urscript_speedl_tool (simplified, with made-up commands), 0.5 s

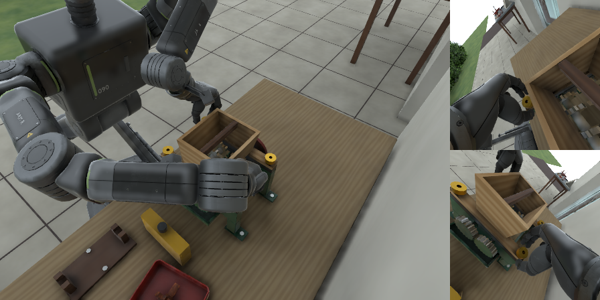R 37 518 318, 0 100 0, 42 0 91, 35, tips 16 22 124, 23 72 125, 6 72 125, -10 40 66, -21 39 59. L -38 520 560, 0 100 0, -63 0 -78, 36, tips 15 -21 125, 24 -72 125, 7 -72 126, -10 -40 66, -21 -39 59. Base. Camera 1455, 2 76 65, 100 -3 0

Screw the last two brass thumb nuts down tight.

right: speedl(in_tool([-0.002, -0.002, 0.004, 0.00, 0.00, -0.09]), a=5)
right: rq_move(161)
right: set_thumb([0.000, 0.000, 0.000])
right: set_index([0.000, 0.000, 0.000])
right: set_middle([0.000, 0.000, 0.000])
right: set_ring([0.000, 0.000, 0.000])
right: set_little([0.000, 0.000, 0.000])
left: speedl(in_tool([0.003, -0.001, 0.002, 0.00, 0.00, -0.10]), a=5)
left: rq_move(162)
left: set_thumb([0.001, -0.002, 0.000])
left: set_index([0.000, 0.000, 0.000])
left: set_middle([0.000, 0.000, 0.000])
left: set_ring([0.000, 0.000, 0.000])
left: set_little([0.000, 0.000, 0.000])
set_base([0.000, 0.000, 0.000])
